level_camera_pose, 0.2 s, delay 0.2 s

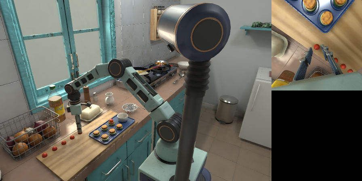R -361 693 932, 1 100 0, 31 0 -95, 39. Base. Camera 750, 0 42 91, 100 0 0
R410673483501600500531500405039 B500500500

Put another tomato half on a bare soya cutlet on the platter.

R410678483500600500531500405039
